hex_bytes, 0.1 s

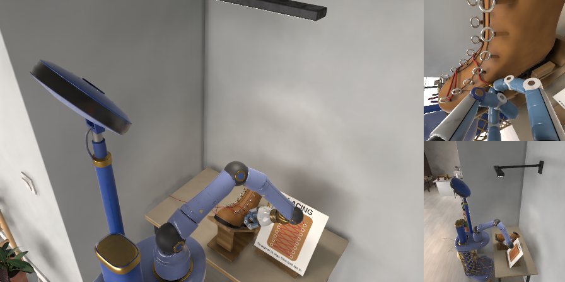R 181 1196 1102, -72 53 44, 41 85 -34, 14, tips 0 27 100, 7 3 132, -8 3 134. Base. Camera 2174, 1 57 82, 100 -2 0

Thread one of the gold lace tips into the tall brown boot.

8028037F7800800800E5F8008008008138078077F3806807800800800
